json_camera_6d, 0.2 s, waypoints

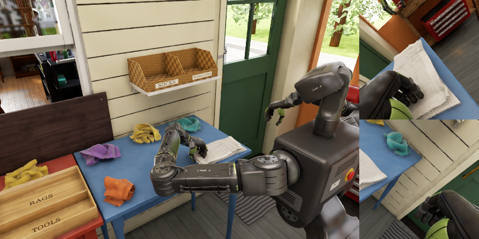R 486 9 1282, -4 87 50, -69 -39 62, 40, tips 15 19 124, 21 74 125, 4 74 125, -12 75 121, -28 76 109. L 92 185 1187, 10 85 52, -83 36 -43, 40, tips 15 -19 125, 21 -75 126, 4 -75 126, -13 -75 122, -27 -77 110. Base. Camera 1536, -2 -89 -46
{"right": {"position": [0.486, 0.009, 1.282], "rotation": [-0.726, 0.318, -0.610, -0.687, -0.387, 0.615], "gripper": 0.040, "thumb": [0.015, 0.019, 0.124], "index": [0.021, 0.074, 0.125], "middle": [0.004, 0.074, 0.125], "ring": [-0.012, 0.075, 0.121], "little": [-0.028, 0.076, 0.109]}, "left": {"position": [0.092, 0.185, 1.187], "rotation": [0.553, 0.387, -0.738, -0.828, 0.360, -0.431], "gripper": 0.040, "thumb": [0.015, -0.019, 0.125], "index": [0.021, -0.075, 0.126], "middle": [0.004, -0.075, 0.126], "ring": [-0.013, -0.075, 0.122], "little": [-0.027, -0.077, 0.110]}, "base": [0.000, 0.000, 0.000]}

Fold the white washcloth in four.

{"right": {"position": [0.486, 0.009, 1.282], "rotation": [-0.726, 0.318, -0.610, -0.687, -0.387, 0.615], "gripper": 0.040, "thumb": [0.015, 0.019, 0.124], "index": [0.021, 0.073, 0.125], "middle": [0.004, 0.074, 0.125], "ring": [-0.012, 0.075, 0.121], "little": [-0.028, 0.076, 0.109]}, "left": {"position": [0.092, 0.187, 1.188], "rotation": [0.553, 0.386, -0.738, -0.827, 0.360, -0.431], "gripper": 0.040, "thumb": [0.015, -0.019, 0.125], "index": [0.021, -0.075, 0.126], "middle": [0.004, -0.075, 0.126], "ring": [-0.013, -0.075, 0.122], "little": [-0.027, -0.077, 0.110]}, "base": [0.000, 0.000, 0.000]}
